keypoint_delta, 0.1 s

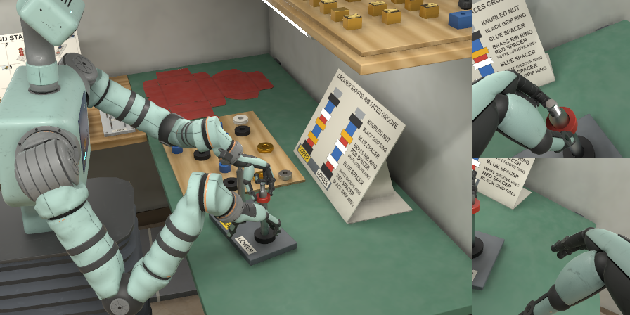R -12 799 1093, -5 94 34, 99 0 14, 81, tips 13 -10 103, 18 89 104, 3 90 105. L 18 815 1267, 18 91 -36, -89 -1 -46, 20, tips 13 -15 104, 12 -58 105, 5 -37 53. Base. Camera 1765, -3 49 87, 100 6 0

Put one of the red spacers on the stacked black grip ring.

R500500500500500499500500499t500500500 L500541500514499507487499493t500491499i502510498m500500501 B500500500
